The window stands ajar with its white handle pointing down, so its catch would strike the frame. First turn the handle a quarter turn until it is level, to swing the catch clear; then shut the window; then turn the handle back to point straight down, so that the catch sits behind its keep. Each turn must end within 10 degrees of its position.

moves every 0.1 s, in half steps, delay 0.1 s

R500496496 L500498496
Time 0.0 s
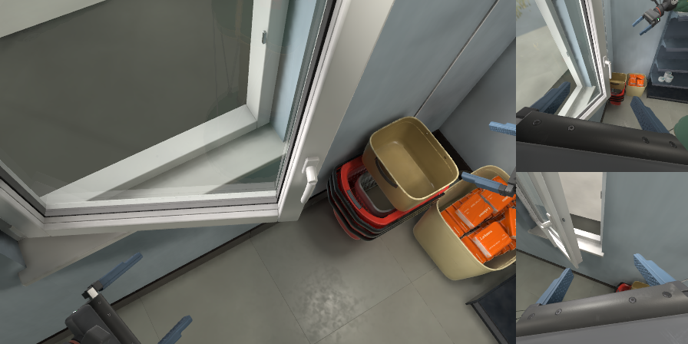C566 R620698351437554555552477582110e727694220 L473679279559538571562534430110e371758215

L508502502500498500500
L522510510498494499493
R499498497 L542524523495488497500
L564538537494482494488
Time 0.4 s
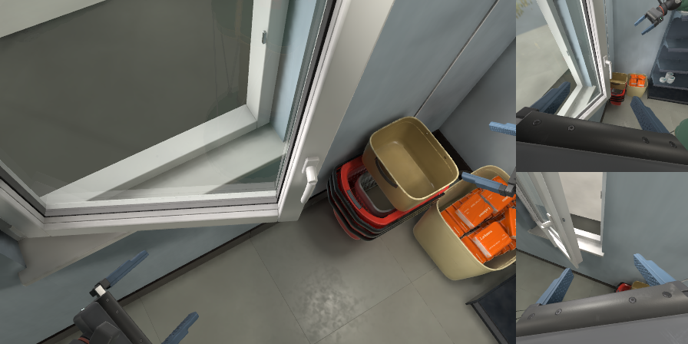C566 R620698351437554555552477582110e727694220 L477681281557538572565533431110e371758217

L579546547494480494500
L584548550491478495495
R498496495 L583548549491478495500
L580548546492478493495e548486583
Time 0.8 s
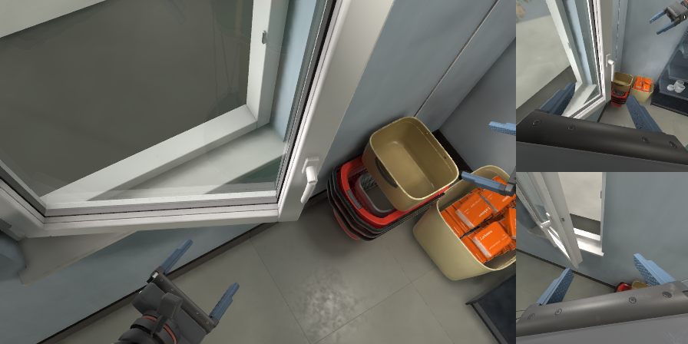C566 R620698351437554555552477582110e727694220 L493690292548541578575526440093e376753228

L579550547492476493500
L579550547492476493494
L579550547491476495500
L578552549489474494494
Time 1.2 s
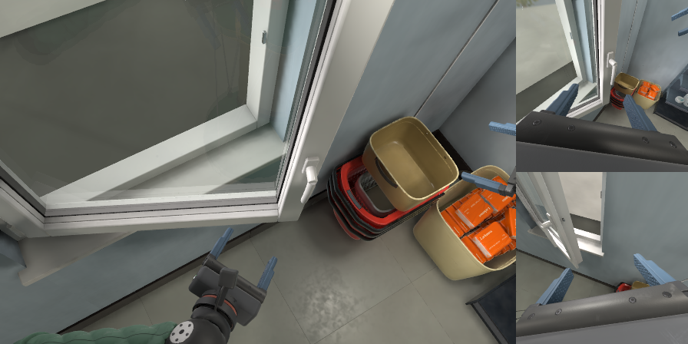C566 R620698351437554555552477582110e727694220 L510702303536544582586519452082e386749245

L575550550489474494500
L575552550490474493492
L573554551489472492500
L570556551489468492500
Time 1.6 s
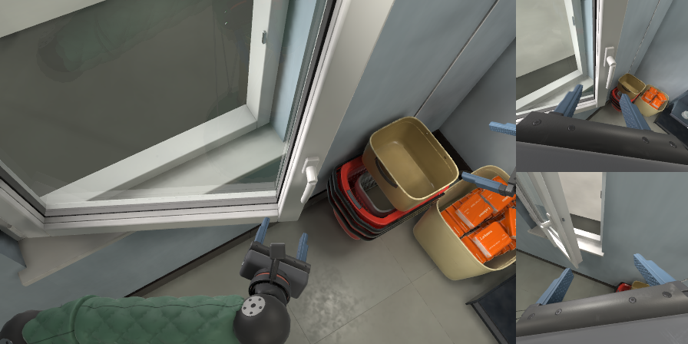C566 R620698351437554555552477582110e727694220 L526713315523549584594512468068e402745263

L563558552488466493500e578470562
L554556547486466492500e554424538
L538550543487466491500e545418526
L524542536489468492500e535428519
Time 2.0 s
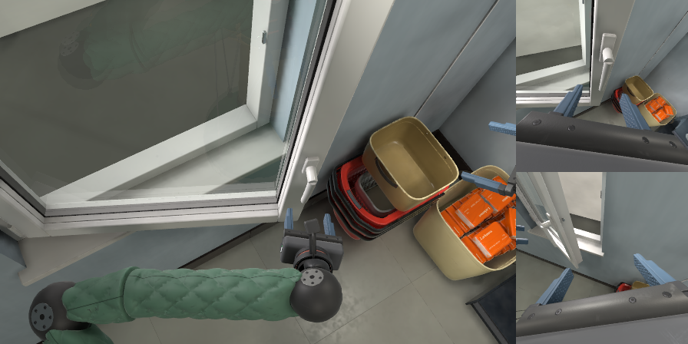C566 R620698351437554555552477582110e727694220 L539725326505556583600504491068e417738275

L511534526490474493500e532444513
R497496496 L501518514493482496500e519456506
L499510506e510478503
L498502499498498499500e504492502
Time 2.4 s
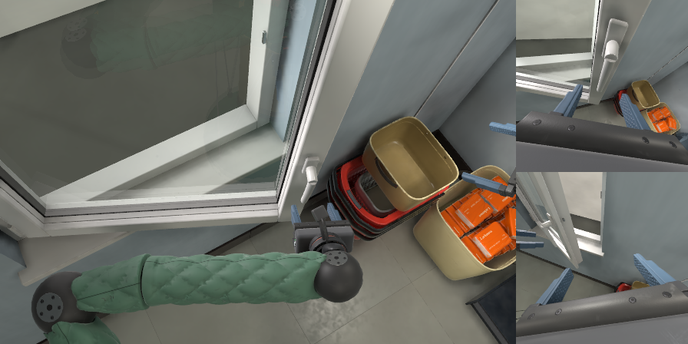C566 R620698351437554555552477582110e727693219 L541732332493561579600500508068e422725278

Le505500503
hold
hold
hold
hold
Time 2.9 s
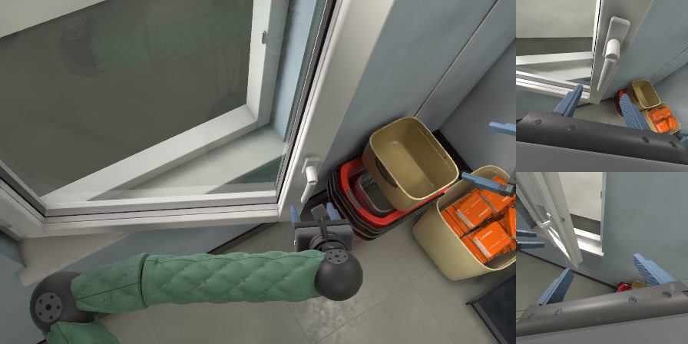C566 R620698351437554555552477582110e727693219 L541733332493561579600500508068e422723278

R497496496 L498494495
hold
L498494495
L498496495
hold
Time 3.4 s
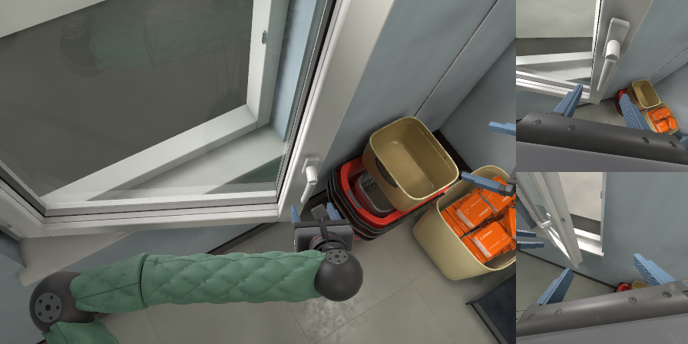C566 R620698351437554555552477582110e727693220 L541732332494561579600500508068e422723277

L499498497
L499516511
L498540529
L495560547
L494566558
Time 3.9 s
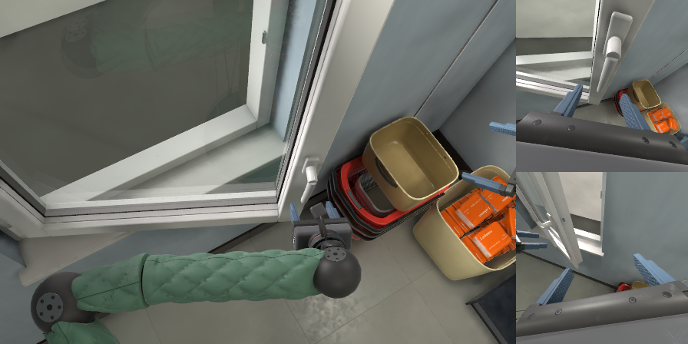C566 R620698351437554555552477582110e727693220 L541736335494561579600500508068e422726278

L495556552
L497538539500500500460
L498518520500500500460
L499506506500500500460
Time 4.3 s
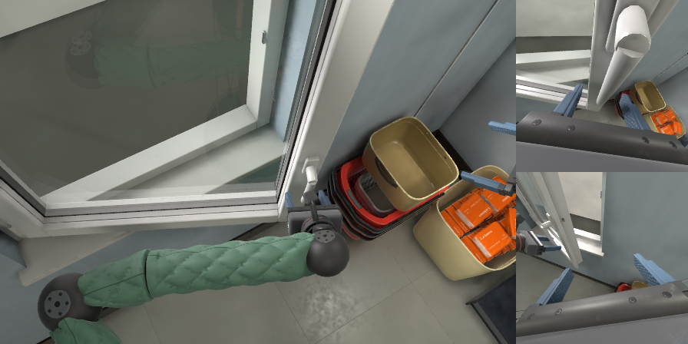C566 R620698351437554555552477582110e727693220 L540748346493562578600500508062e422734279

L499498497501500498460
hold
L499496497
hold
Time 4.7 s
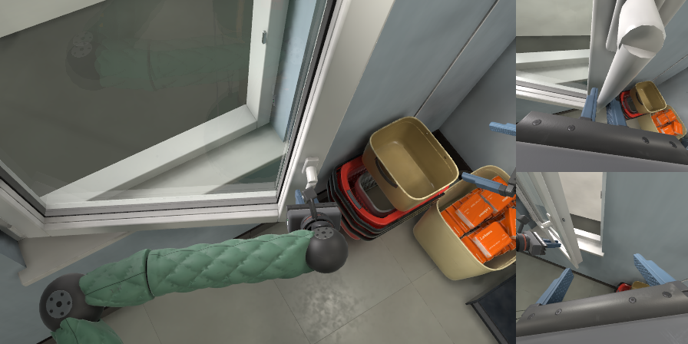C566 R620698351437554555552477582110e727693219 L540749347493562578600500508017e422735279

L499496497502500501500
L491496495501500507500
L482496495500500516500
L469494495498500529500
L455492494496500541500
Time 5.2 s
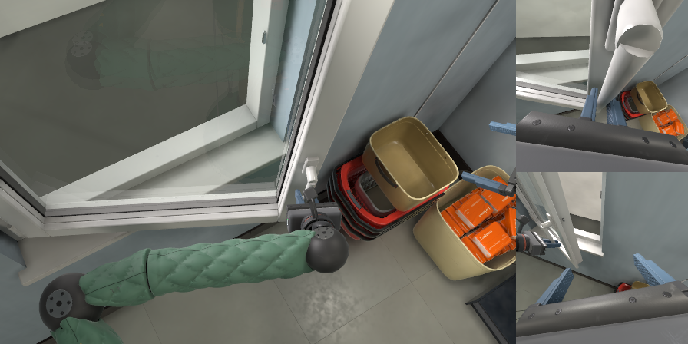C566 R620698351437554555552477582110e727693219 L540749347492562578600502508017e422734279

L447488494497498548500
R494496494 L445484493497498548500e514422496
L447480492498498546500e515402490
L449478493497498544500e523378483
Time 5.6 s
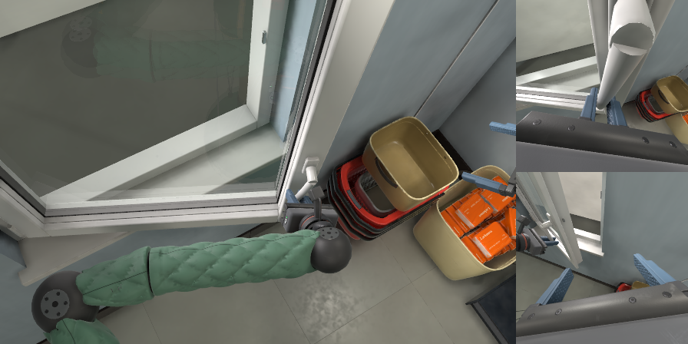C566 R620698351437554555552477582110e727693220 L533748347477559577596528507017e422722277

L452474492497498544500e532368479
R497496496 L452472492498498546500e540366476
R497496496 L455468494498498546500e543386480
L458466493498498546500e550392479
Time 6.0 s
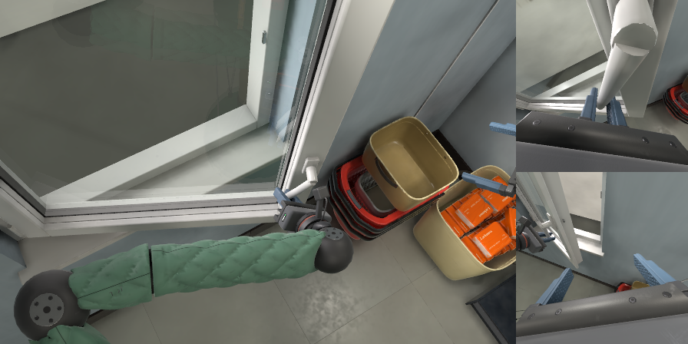C566 R620698351437554555552477582110e727693220 L526745346462553576585552506017e425699272

L460462494499498545500e557390474
L463460493499498545500e556400476
L463456493498498546500e563402475
L467456494499498545500e573398471
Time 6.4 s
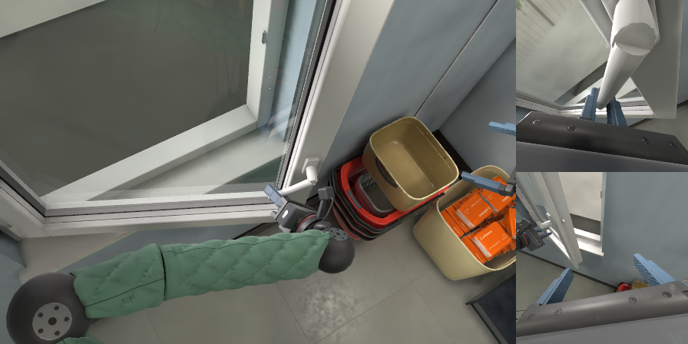C566 R620698351437554555552477582110e727693220 L520740346449542575567574505017e433678266

L470454493499498545500e574408472
L474452493499498545500e566430479
L476450494499498545500e574428476
L481448494499498545500e592416468
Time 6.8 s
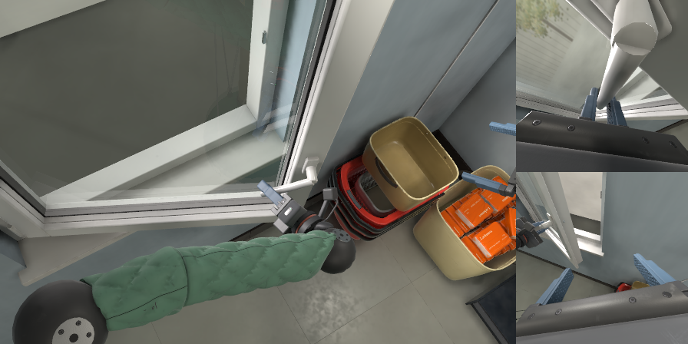C566 R620698351437554555552477582110e727693219 L515734345439528574545589503017e443662260

L483446493498498546500e592422468
L486446492499500545500e580442475
L490440493499500545500e570456481
R497496496 L494442494498498542500e566464483
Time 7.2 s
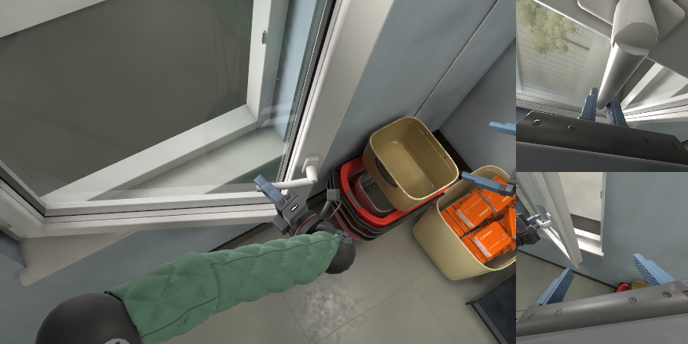C566 R620698351437554555552477582110e727693219 L512727345434512574519598501017e457647253

L496452495499498531500e555476491
L497464496500498521500e542486498
L498474512501496512500e531500510
L495480534502492505500e531516526
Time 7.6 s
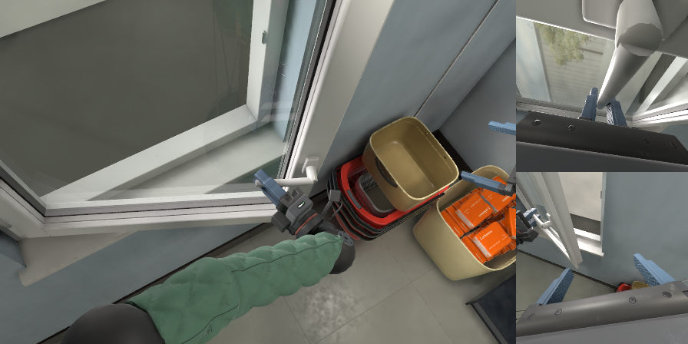C566 R620698351437554555552477582110e727693220 L511720345432500573498600499017e465641250

L493482564504488502500e535530544
L489480587503484499500e539540555
L485482599503482499500e540548560
L481484599503482499500e541552563
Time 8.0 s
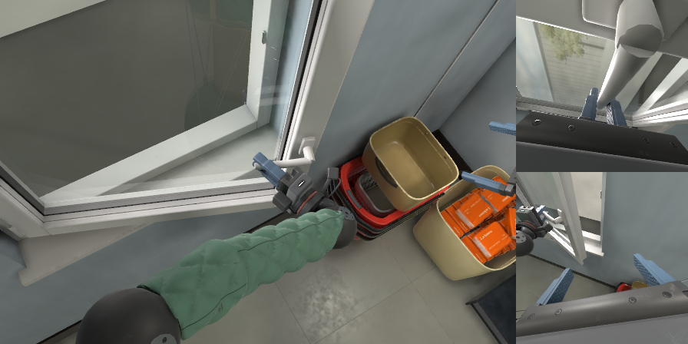C566 R620698351437554555552477582110e727693219 L510720358426500567499600499017e469646256

L478484595503482499500e530564566
L477484590503484499500e525572568
L472484589503484499500e531572565
L468488589503484499500e541570563
